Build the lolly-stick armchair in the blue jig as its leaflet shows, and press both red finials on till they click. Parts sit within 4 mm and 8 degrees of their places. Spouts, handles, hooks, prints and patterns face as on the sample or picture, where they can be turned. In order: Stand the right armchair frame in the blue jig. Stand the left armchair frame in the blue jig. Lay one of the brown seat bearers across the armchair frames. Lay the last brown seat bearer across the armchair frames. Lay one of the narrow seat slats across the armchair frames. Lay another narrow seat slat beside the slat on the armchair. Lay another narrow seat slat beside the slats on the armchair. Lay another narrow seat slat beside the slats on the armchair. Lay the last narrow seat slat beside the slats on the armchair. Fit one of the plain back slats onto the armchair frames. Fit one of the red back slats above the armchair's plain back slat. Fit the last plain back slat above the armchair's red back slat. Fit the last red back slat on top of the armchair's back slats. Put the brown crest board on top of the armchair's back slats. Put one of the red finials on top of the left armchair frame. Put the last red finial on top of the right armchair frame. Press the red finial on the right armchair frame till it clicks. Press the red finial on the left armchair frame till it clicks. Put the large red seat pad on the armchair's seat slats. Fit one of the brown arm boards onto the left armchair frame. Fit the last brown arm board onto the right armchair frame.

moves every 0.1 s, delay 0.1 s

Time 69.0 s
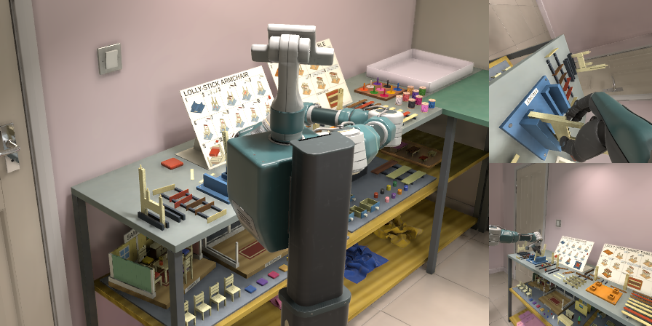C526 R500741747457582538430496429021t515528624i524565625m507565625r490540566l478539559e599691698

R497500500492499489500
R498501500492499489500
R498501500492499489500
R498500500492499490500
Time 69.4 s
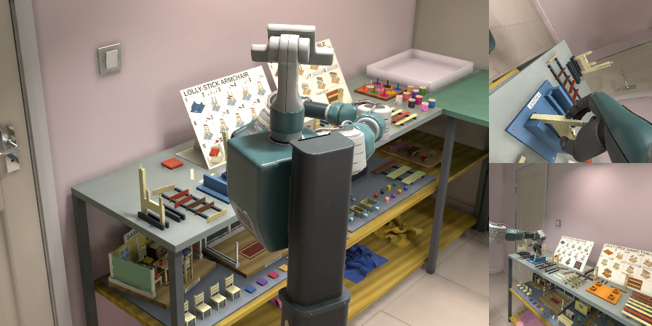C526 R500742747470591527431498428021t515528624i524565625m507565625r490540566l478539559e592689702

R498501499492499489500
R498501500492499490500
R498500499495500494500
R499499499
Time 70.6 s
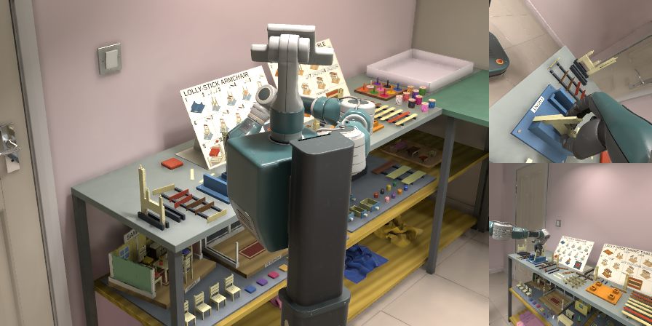C526 R500743747483597516432500427012t515532624i524559625m507560625r490540566l478539559e581687706

Rt500503500i500495500m500496500
Rt500501500i499500499m500495500
Ri499498499m499500500
Rt501505499i499496499m499499499r500500499l501500499
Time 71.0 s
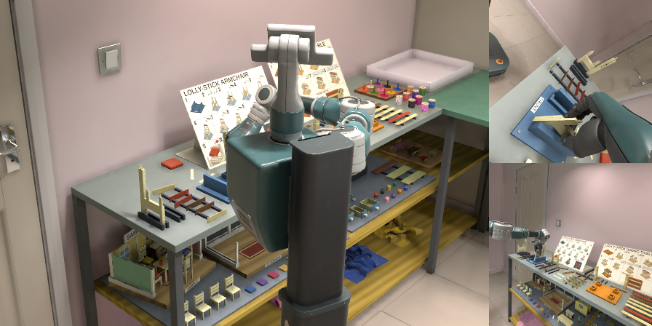C526 R500743747483597516432500427008t515534624i524557625m507556626r490540566l478539559e581687706

Rt501510497i499494499m499497498r500500497l501500497
Rt501511497i499493498m500495498
R500498499500500501500m500495498r500500497l501500497
R500494500500500504500i498492498m500494498r500500497
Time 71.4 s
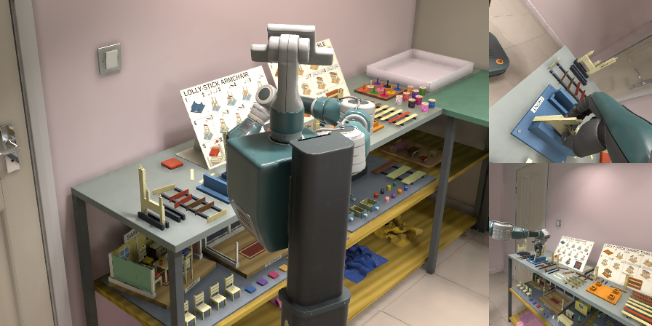C526 R500743747483597516432500427006t515535624i524556626m506556625r490540563l479539557e581687706

R500493500502500506500t501511497l500500498
R499494499505500506500r500500497l500500498e511497497
R499496499505500505500e510497497
R499497499504500503500i499493497r500500497l500501498e506499498
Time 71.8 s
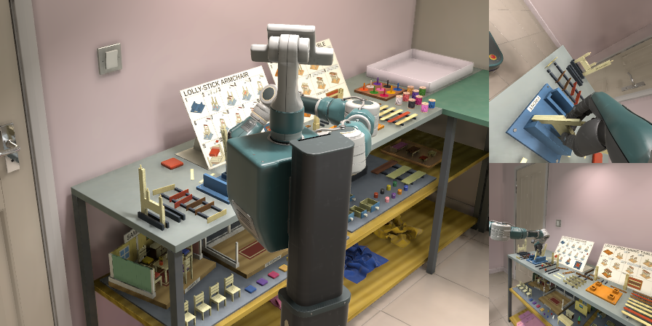C526 R499741748476595520432498427005t515535624i524556626m506556626r491540560l479539554e584687705

R499500499503500501500
hold
Rt500511496r499501499l500501499
R500499499
hold
Rr500501499l500501499
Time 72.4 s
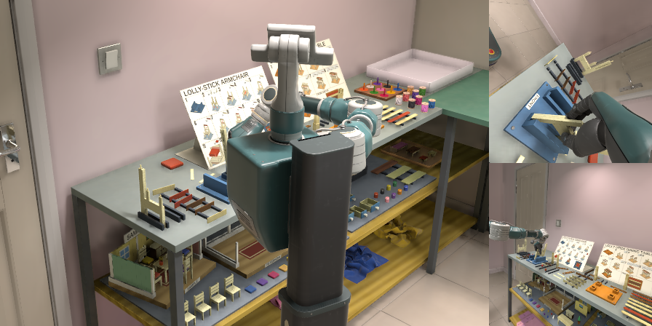C526 R499740748474594523432499427005t515535624i524556626m506556626r490541557l478541551e586687704

Rt500513496i498492497m499494497
Rt501521492i497488495m499490494r500502499
Rt502524490i497487494m499489493
Rt502525490i497486494m499488494
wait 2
R500499498504500503500
R500499497507501506500
R502500496508501508500
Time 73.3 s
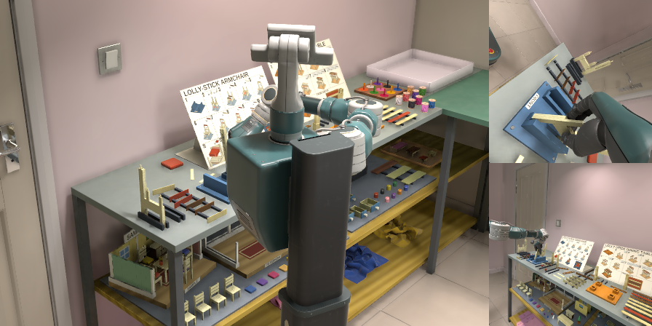C526 R499740748473593524432499427004t515536624i524555626m505555625r490543556l478542551e587687704

R502500496508500508500
R501500497506500506500
R500500498503500504500
hold
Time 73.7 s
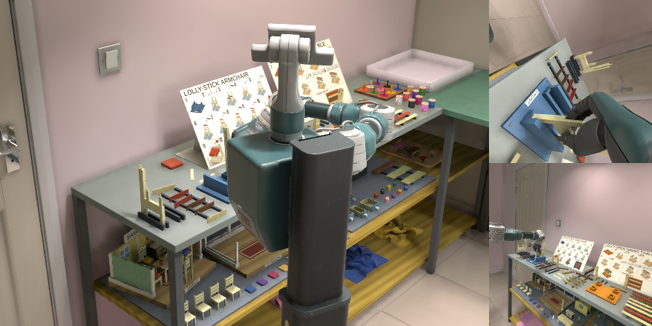C526 R499740748463587534431500427004t514536624i524555626m505555625r490543556l478542551e594689701

hold
hold
R499499499501500499500
R497500501502499499500
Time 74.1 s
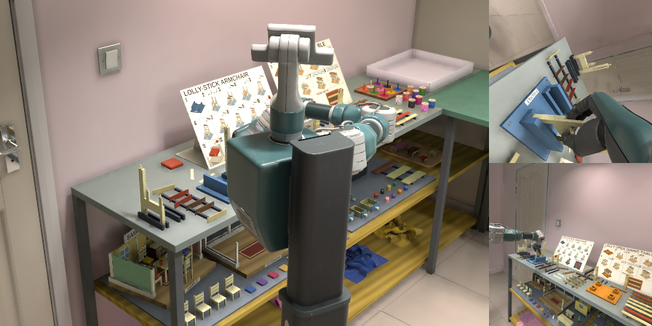C526 R499740748462586535431499427004t514536624i524555626m505555625r490543556l478542551e595689701

R496500502502499499500
R497502501503499500500
R500503498504499502500
R503504496504500504500
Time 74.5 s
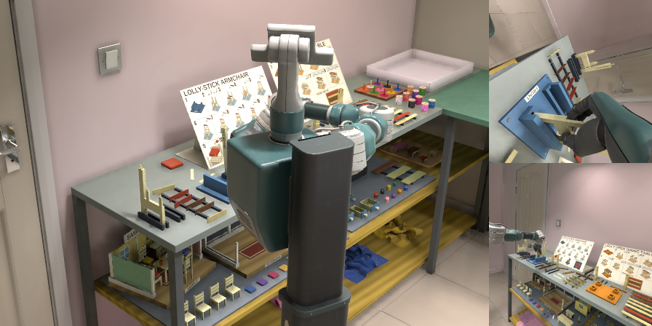C526 R498741749462585537432502426004t515536624i524555626m505555625r490543556l478542551e593690701

R503504496502501505500
R502504497501501504500
R502505497500501503500
R502505497501501502500
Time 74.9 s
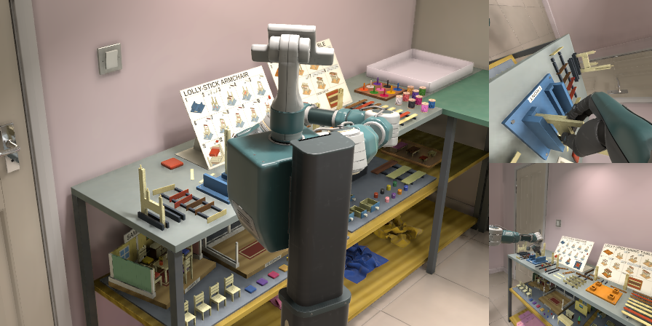C526 R499743748457581540432500427004t515536624i524555626m505555625r490543556l478542551e597692699

R501505498
R500504499500500500500
R499502499
Rt501524490
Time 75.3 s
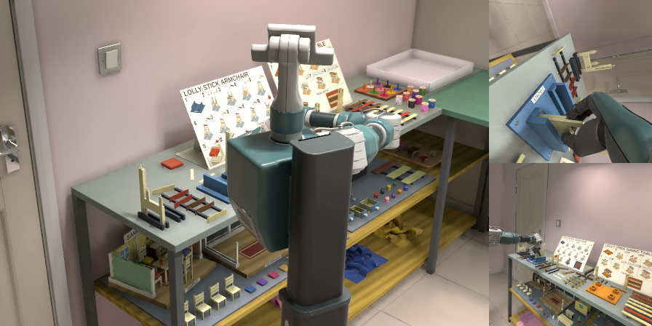C526 R500745747456580540431499428004t515536624i524555626m505555625r490543556l478542551e598693698

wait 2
Rt501516494i498491497m500492496
Rt500504499i499498499m500498499
Rt500499500i500501500m500501500
Rt500499500i500501500m500501500
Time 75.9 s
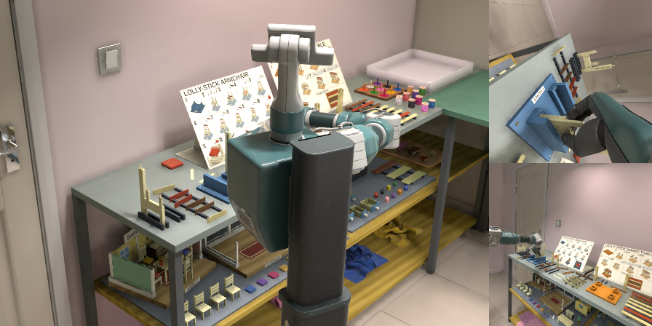C526 R499745747456581540431499428006t514535624i524556626m505556625r490543556l478542551e598693698

Rt500498500i500502500m500502500
Rt500498500i500502500m500502500
Rt500494500i500509500m500507500r500499502l500499501
Rt501495500i500508500m501507500r500499504l501497503
Rt501497500l501498505
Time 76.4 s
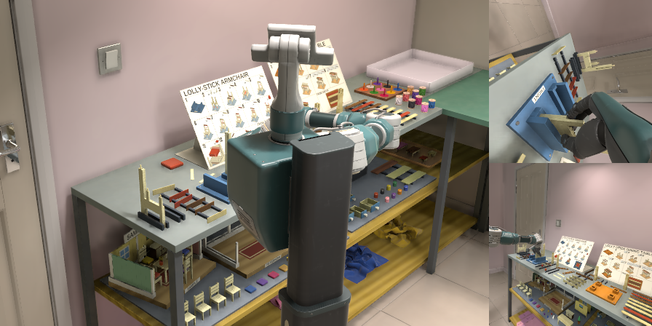C526 R500745747456581540431499428014t514531624i524560626m505560625r490542557l478541551e598693698

Ri500501500r500499506l500499503
Rr500499505l500500502
Rr500499505l500500502
Rr500500502
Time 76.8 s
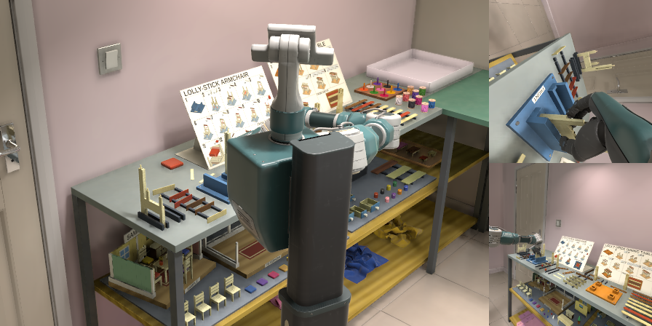C526 R500745747456581540431499428022t515528624i524565626m506565625r490541563l478539555e598693698

Rr500500501l500500502
R500497498
R502493497l501500502
R503487496
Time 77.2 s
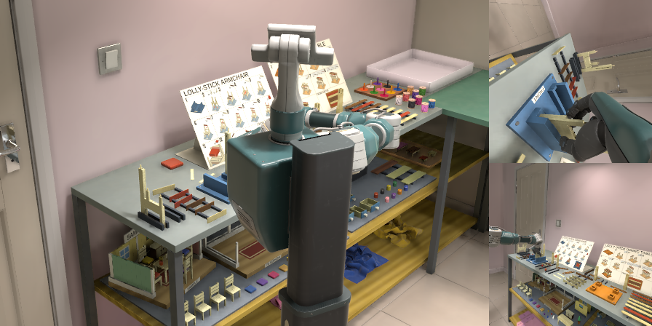C526 R500745747456581540431499428022t515528624i524565626m506565625r490540566l478539558e598693698

R504477493
R503469491l500500501e509485498
R499468486
R493474478499500499500
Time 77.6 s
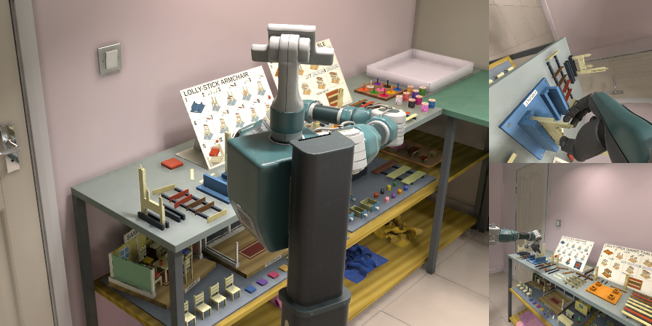C526 R501736745456580540431499428022t515528624i524565626m506565625r490540566l479539559e601689697

R487485467498500498500
R481492458498500498500
R476497453498500497500
R472498451498500497500e491494506
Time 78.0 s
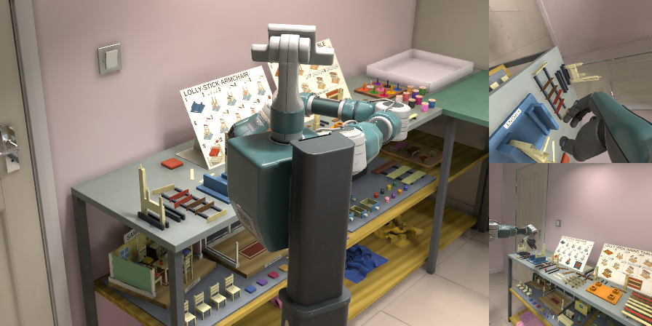C526 R496729733458582539431499428022t515528624i524565626m506565625r490540566l479539560e603685697

R468499451497500497500e482494510
R465499453497500497500e477496512
R461498457497500497500e469498514
R459498460497500498500e461495515
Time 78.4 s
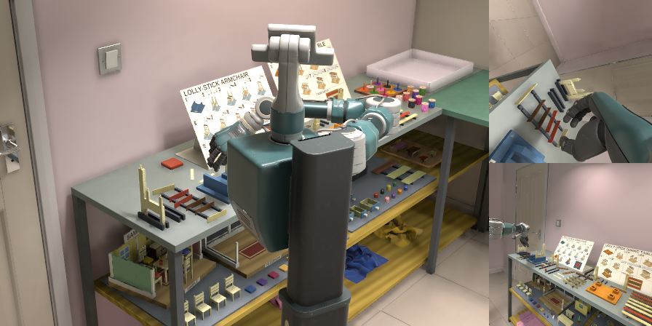C526 R483728713462585536431500428022t515528624i524565626m506565625r490540566l479539560e596683701

R456498463497500498500
R454499466498500497500
R451498469498500497500
R451499473498500498500
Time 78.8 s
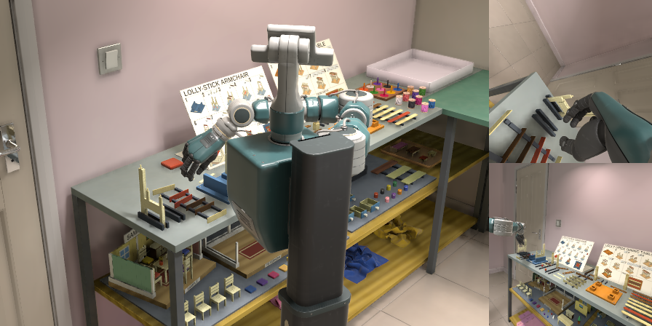C526 R465728697465588533431499428022t515528624i524565626m506565625r490540566l479539560e577681707

R455500478498500498500e450499502
R462502483498500498500e459497500
R471506488
R481510493
